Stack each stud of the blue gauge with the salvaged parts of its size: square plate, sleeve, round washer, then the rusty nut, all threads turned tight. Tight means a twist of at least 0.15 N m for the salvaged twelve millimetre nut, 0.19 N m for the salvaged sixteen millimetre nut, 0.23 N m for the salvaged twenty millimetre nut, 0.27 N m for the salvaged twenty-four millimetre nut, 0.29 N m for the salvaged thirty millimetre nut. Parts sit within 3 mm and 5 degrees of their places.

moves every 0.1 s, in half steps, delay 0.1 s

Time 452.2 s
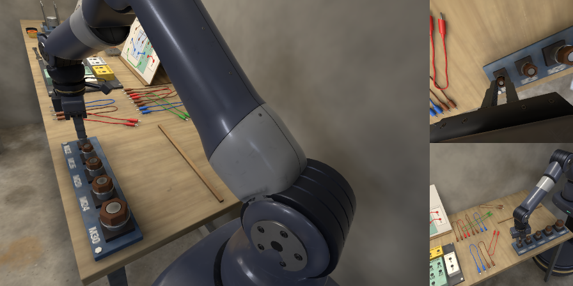C536 R424608384500600500526500403018e481504340

R504498501500588500500
R504498501500564500500
R504498501500532500500
R504498501500510500500
hold
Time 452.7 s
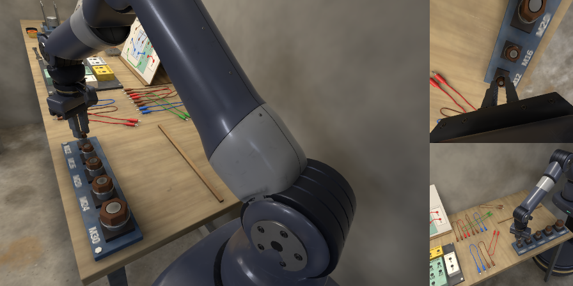C536 R424609384500600500468500405018e481504340

hold
R504498499500498500510
R504498499500498500509
hold
R502498500
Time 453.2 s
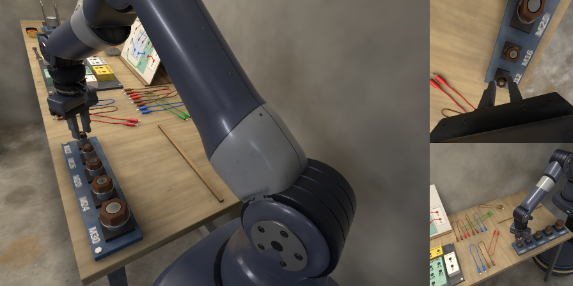C536 R425608384500600500468500405027e481504340

R502498500500484500500
R502498498500446500500
R502498498500414500500
R502498498502396500500
R502498500502390500500
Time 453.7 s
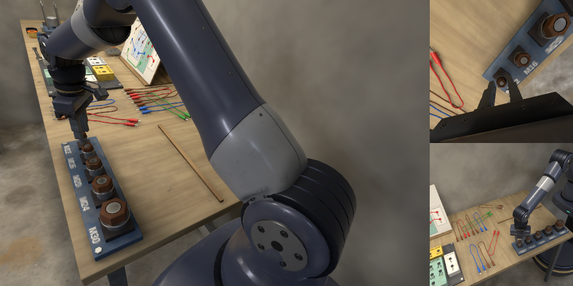C536 R425609384500600500524500403027e481504340

R500498498500390500500
R500500500500388498500
R502498500502390498500
R504498499500390500500
R504498499500390500500
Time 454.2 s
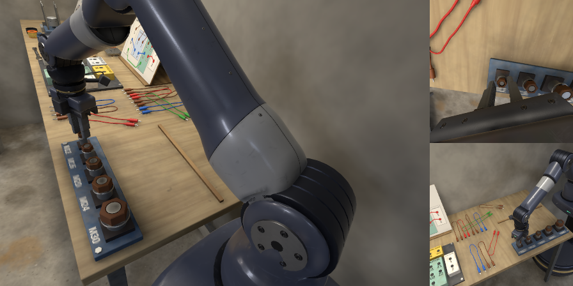C536 R424608384500600500596500472027e481504340

R502498500500390500500
R502498498500390500500
R502498498502388500500
R502498498502390498500
R502498500502390498500
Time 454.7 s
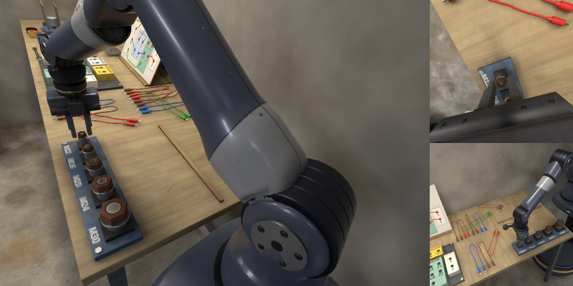C536 R424608384500600500573500569027e481504340

R502498500500388500500
R502498500500390500500
R502498498502390500500
R502498498502390498500
R502498498500388498500
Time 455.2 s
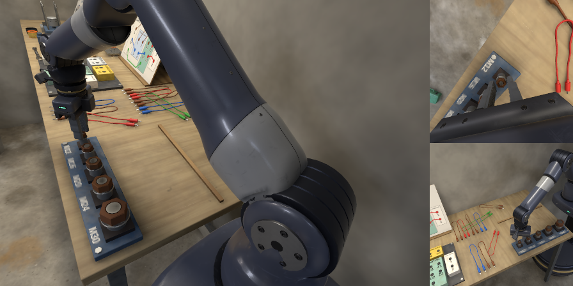C536 R424608384500600500476500597027e481504340

R502498500500392500500
R502498500500390500500
R502498498502388500500
R502500498502392500500
R504498499502396500500
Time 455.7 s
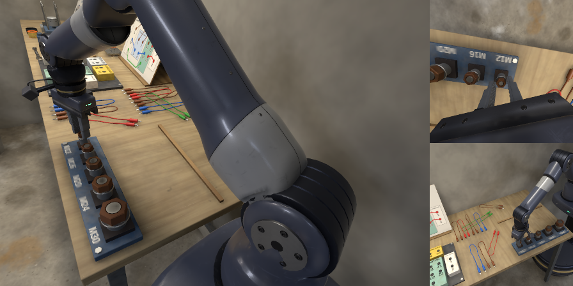C536 R424609384500600500404500529027e481504340

R502498500500410500500
R502498500500436500500
R502498500502468500500
hold
R502498498500500500500
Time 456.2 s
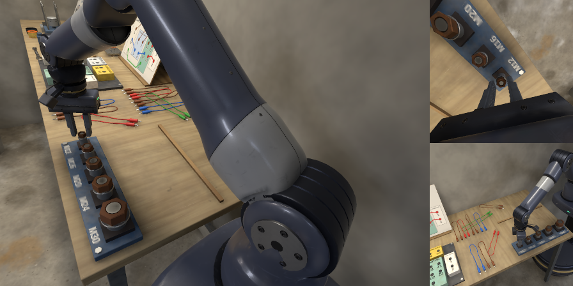C536 R424609384500600500402500480027e481504340

R502498498500502500473
hold
R502498500500500500500
hold
R502498500500516500500
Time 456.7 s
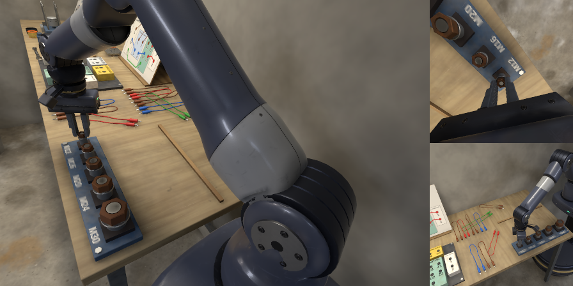C536 R424609384500600500402500481018e481504340

R502498500500554500500
R502498500500588502500
R502498500500604502500
R502498500498608502500
R502498500498608502500
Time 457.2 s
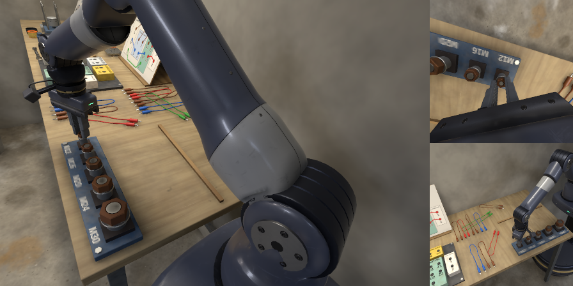C536 R424609384500600500416500555018e481504340

R502498500500610502500
R502498500500610502500
R502498500500612502500
R502498500500612502500
R502498500500610502500
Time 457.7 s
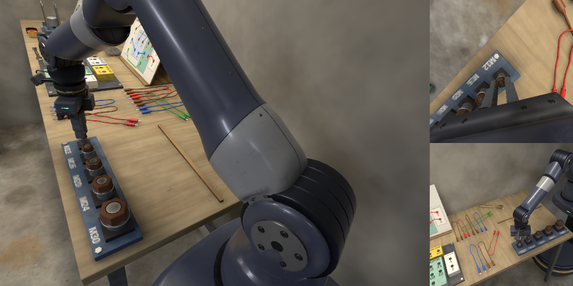C536 R424609384500600500506500600018e481504340

R502498500500610502500
R502498500500610502500
R502498500500610502500
R502498500500612502500
R502498500500612502500
